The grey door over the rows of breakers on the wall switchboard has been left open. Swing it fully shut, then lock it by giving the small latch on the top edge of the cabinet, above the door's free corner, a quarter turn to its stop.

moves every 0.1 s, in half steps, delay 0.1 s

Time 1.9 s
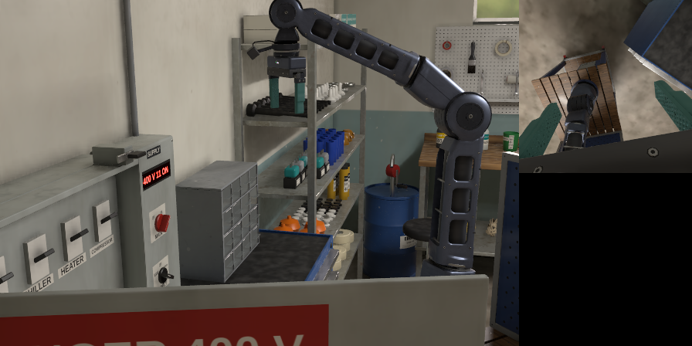C514 R516555640500600500455500589110e624560636

hold
R501500488500498502500
R501500470498494508500
R504502452497492512500
R505502444497490514500
R504504426495486516500
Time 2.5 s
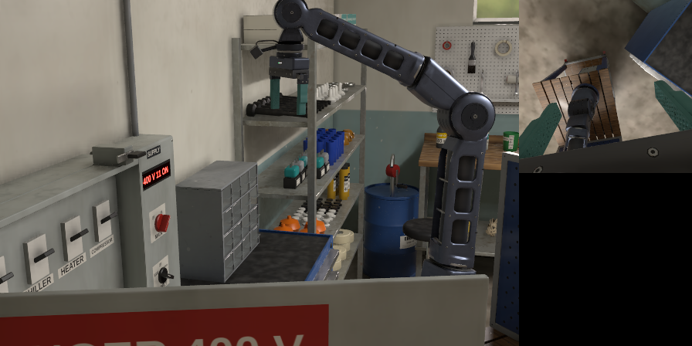C514 R516556635495600499452499588110e626560637

R507504404493482522500
R508504382491480524500
R511502368491478526500
R509502362489476525500
R513502360489476525500
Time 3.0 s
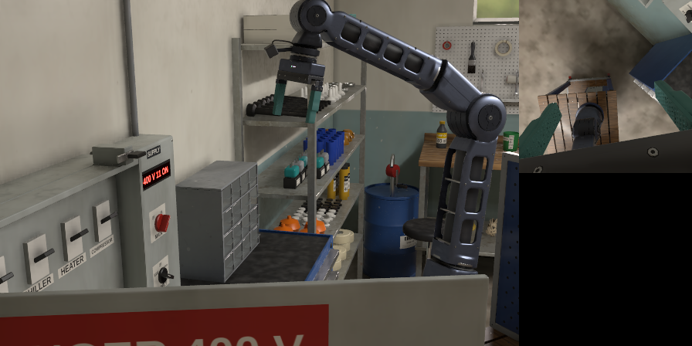C514 R518557611480598492440494580110e634562641

R513502360487478525500
R513502358487478523500
R513502358487478521500
R511502358489478519500
R513502360489480519500
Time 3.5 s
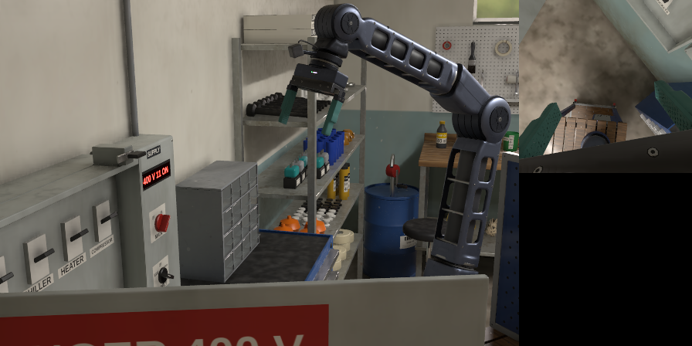C514 R522557577464591477428489568110e639563644

R515500361489480517500
R515502361489480517500
R513502360491480516500
R513502360491482516500
R515502361493482516500
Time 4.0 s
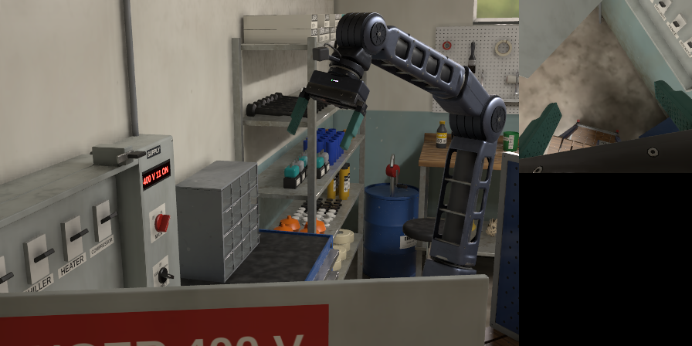C514 R525558546457584465420484558110e635562642

R515504363493484516500
R515504363495484514500
R517504363497484514500
R515504363499484514500
R517504363499484514500
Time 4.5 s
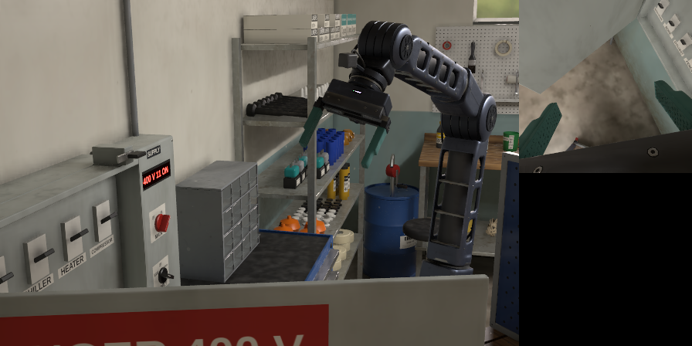C514 R529559518454578458416477549110e628560636

R515506363499484514500
R517506363501484516500
R515508365503484516500
R517510365505484516500
R515512365505486514500
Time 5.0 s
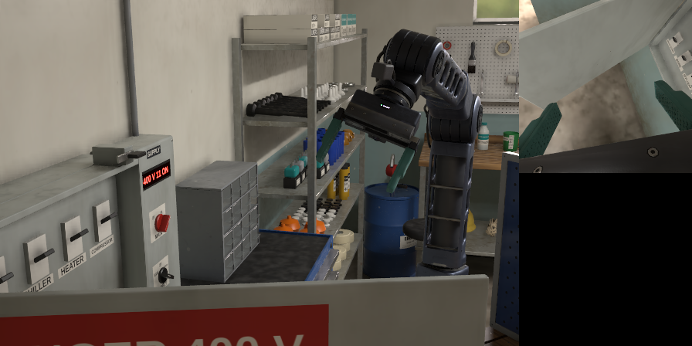C514 R533560487450573453414466538110e615559623

R517514365505486514500
R515516365507486516500
R515520367509484516500
R515524367511484517500
R515528369513484517500
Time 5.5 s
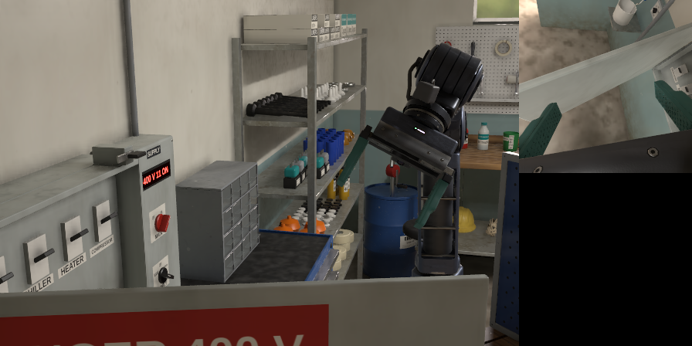C514 R537563457447570452415454526110e600561603

R514534371515484519500
R512542380517484519500
R511552392517484519500
R508554418515486517500
R507554444513488513500
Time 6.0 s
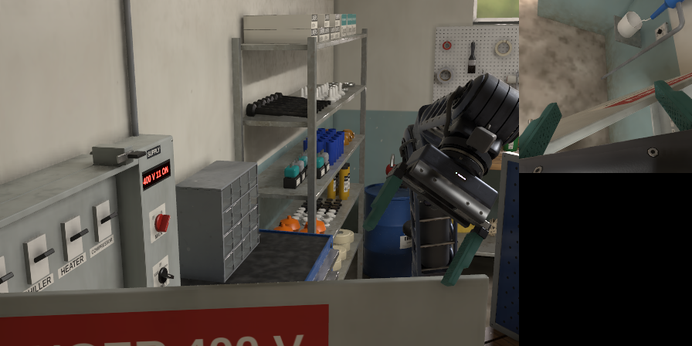C514 R540573430443568454420440510110e589569578

R503540470
hold
hold
hold
R500500504502500500500
R501500520504500502500
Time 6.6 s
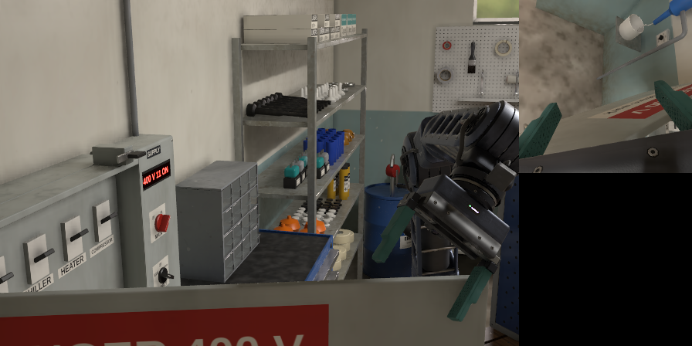C514 R541579425442568455423437504110e588571572

R502498540506500502500
R503496570508500504500
R501496594510502504500
R498496618512504505500
R495498632514504503500
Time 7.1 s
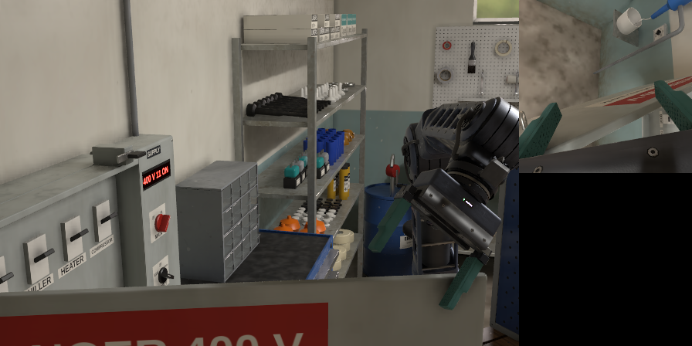C514 R541579438440568459425434501110e593566586

R491498640514506503500
R487498642516508503500
R481498641514510503500
R477498639514510503500
R471498639514512501500
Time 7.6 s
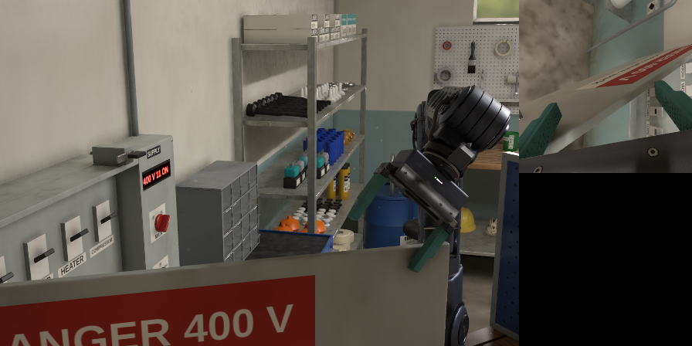C514 R538579469436570469426432498110e605560609

R467498639514512501500
R461500638512514501500
R459500638512516501500
R453500634510518498500
R449500632510518498500
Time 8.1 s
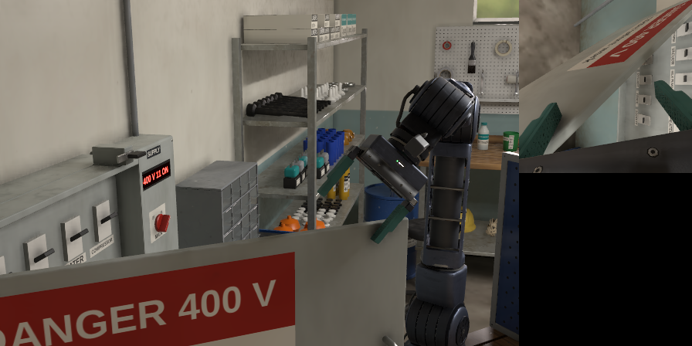C514 R530578497433572481427432498110e615559622

R445498631510518498500
R442498629510518500500
R438498629508518500500
R436498627506520502500
R432498625506520504500
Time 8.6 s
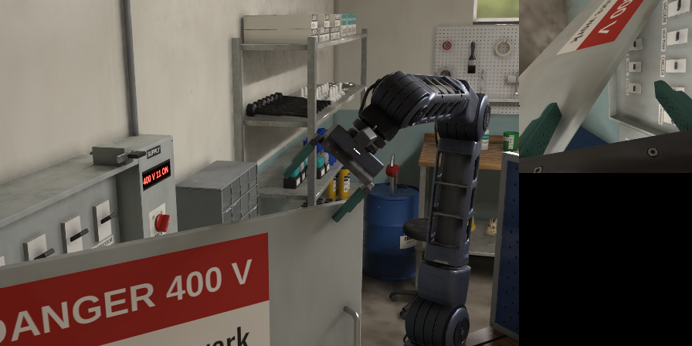C514 R516578528432573496427432504110e625560633

R430496623507520510500
R426496622507520516500
R424494622507520520500
R420492620509520526500
R414492618511520531500
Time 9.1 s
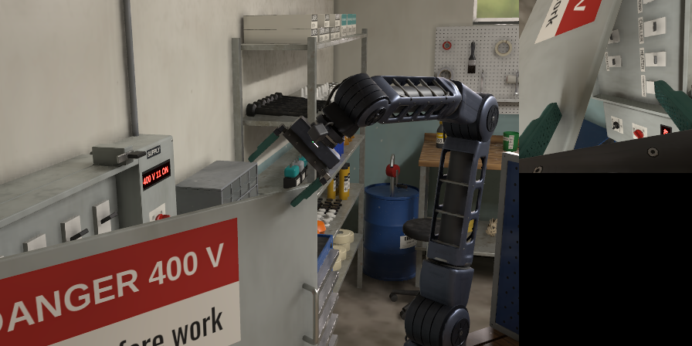C514 R501578553426567509434426511110e630560637

R412492614512520535500
R408492610512518537500
R405494605512516539500
R401494601514516539500
R395496595514514539500
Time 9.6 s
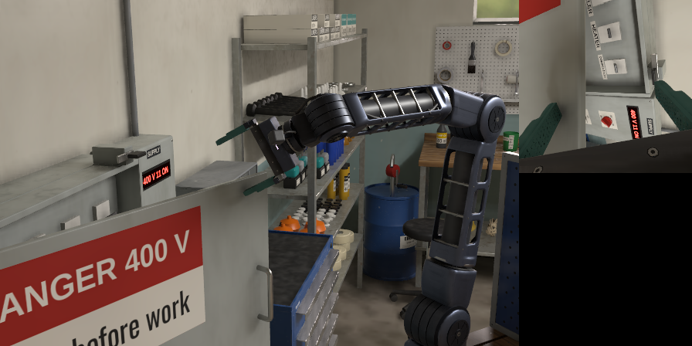C514 R480576578414545525457410513110e633561635

R391496589514512537500
R388498583514508535500
R384500576512504533500
R380500570511502529500
R381502566509498524500
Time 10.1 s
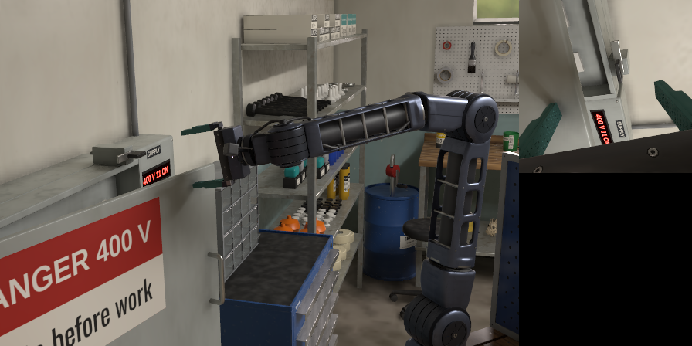C514 R453575599408514536487401505110e620559627

R387500556509496520500
R400500547505494514500
R416500536504494510500
R435500527
R455500518502496502500
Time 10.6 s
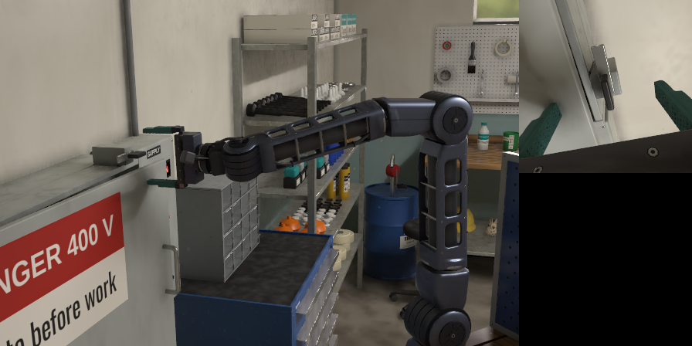C514 R429576610406501533499400501110e604559622

R469498511
R478498509500496500500
R482500507
hold
hold
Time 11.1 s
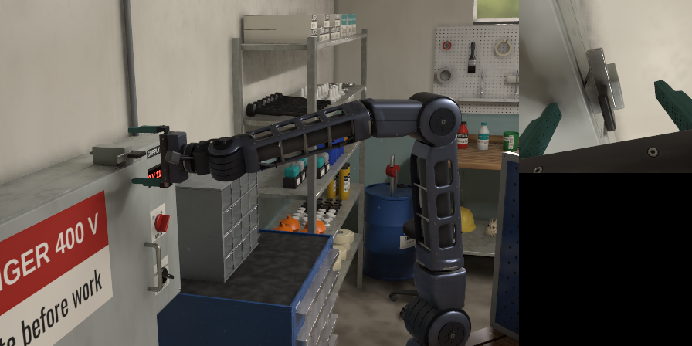C514 R423576613405501531499400500110e600559622

hold
R506498500500500502460
R512498501500500500460
R512498501500500500460
R506500500500500500460
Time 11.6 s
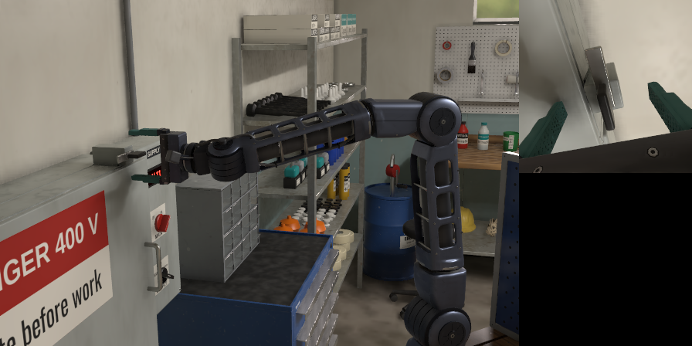C514 R424575613405500531500400500074e601559622

R500500500500500500460
R500500500500500500460
R500500500500500500460
R500500500500500500460
R500500500500500500470
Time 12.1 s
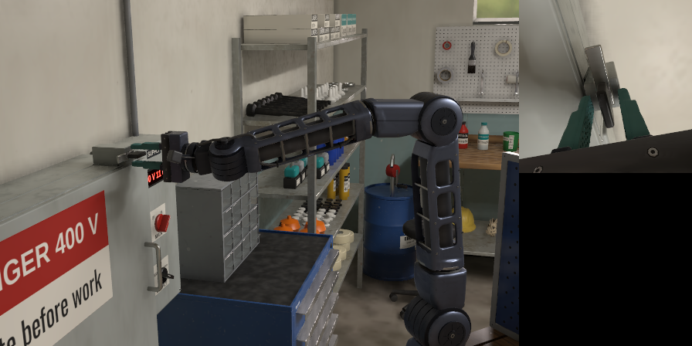C514 R424575613405500531500400500010e601559622

hold
hold
R500500500504500498500
R500500500522500493500
R500500500547500484500
R500500500579500472500
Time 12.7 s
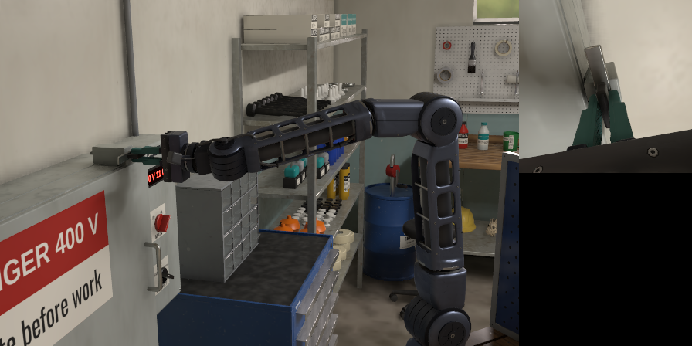C514 R424575613405500531498400493010e601559622

R500500500606500463500
R500500500620500458500
R500500500624500456500
R500500500624500456500
R500500500620500458500
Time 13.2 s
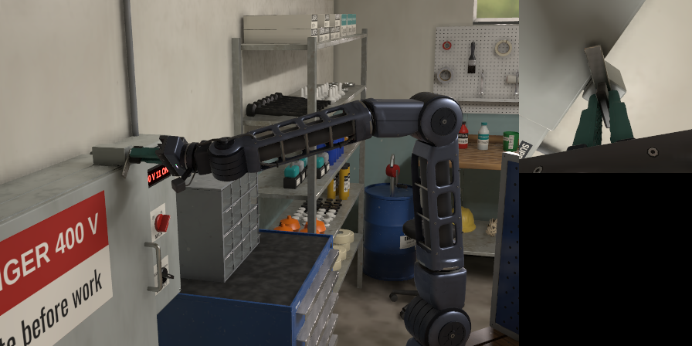C514 R424575613405500531473450418010e601559622

R500500500604500465500
R500500500581500472500
R500500500549500482500
hold
hold
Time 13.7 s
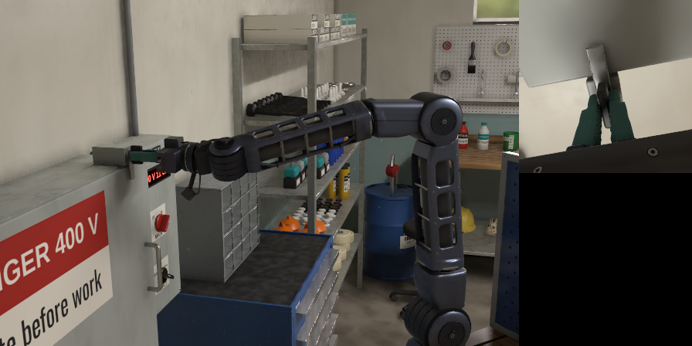C514 R424575613405500531469505405011e601559622

hold
R500500500504500498519
hold
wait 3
R500498500502500500500
R504498498500500500540
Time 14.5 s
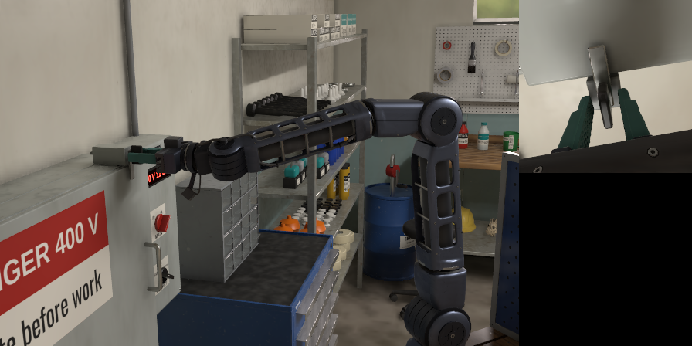C514 R424576613405500531469507405030e601559622

R524500491500500498540
R549502482498500494540
R567506477495500486540
R571510477491500474500
R569514477488500465500
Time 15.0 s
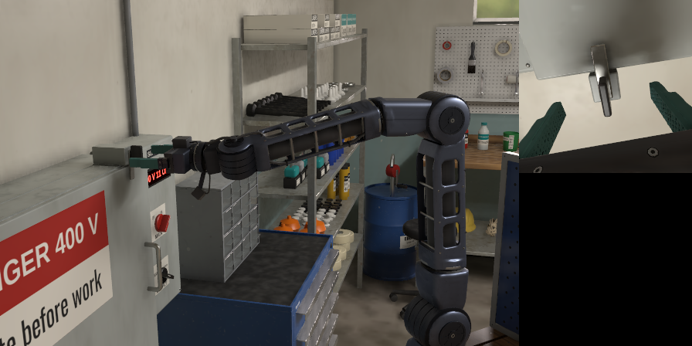C514 R433576610405506531469507405110e610559624

R567516475488500463500
R565520475486500463500
R563520477486500461500
R559520479488500461500
R555518481488500465500
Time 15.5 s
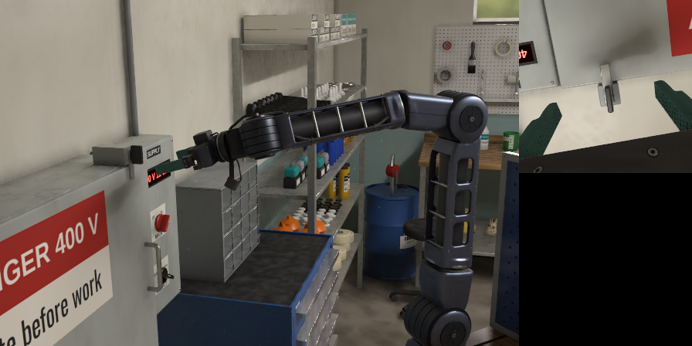C514 R447580606411535530471506405110e619559628

R545518484489500469500
R537514488491500476500
R522508491
hold
hold
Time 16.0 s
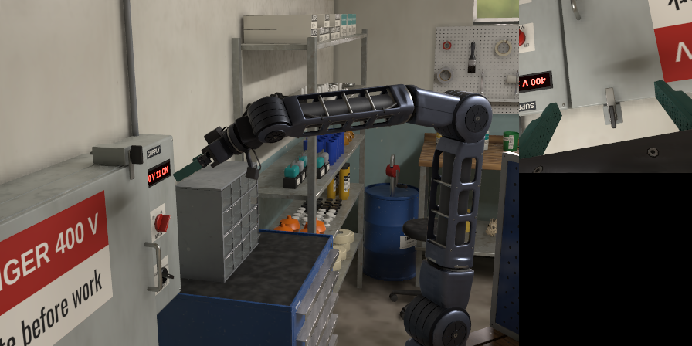C514 R456583603419552527472506404110e621559629

hold
hold
hold
hold
hold
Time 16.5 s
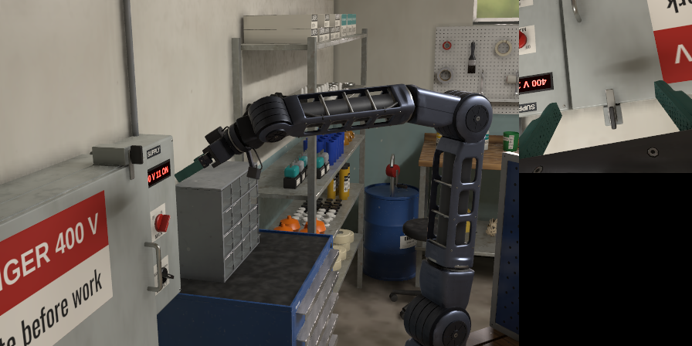C514 R456583603419553527472506404110e621559629

hold
hold
hold
hold
hold
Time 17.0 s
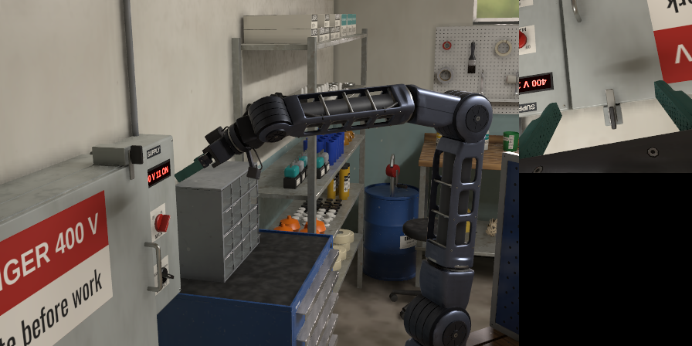C514 R456583603419553527472506404110e621559629

done
